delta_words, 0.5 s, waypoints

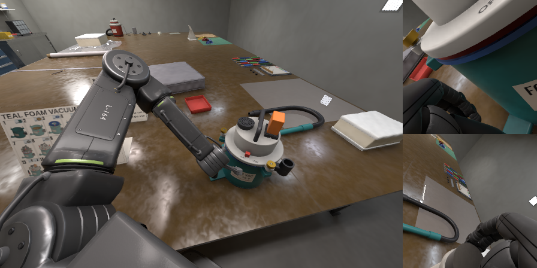R 531 147 193, 7 96 25, 26 -26 93, 36, tips 12 13 104, 20 61 105, 5 62 105, -9 36 47, -18 35 42. L 58 467 315, -1 100 4, -20 4 -98, 18, tips 13 -22 104, 20 -53 105, 5 -54 106, -9 -36 47, -18 -35 43. Base. Head 28 43. Camera 569, 0 68 73, 100 0 0

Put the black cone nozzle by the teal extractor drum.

R right 0 tipaway 0 close 15t505539486i497477492m500480491r500500500l501499501 L down 3 open 2t500501500i500498500m500498500r500500500l500500500 B500500500 E500500
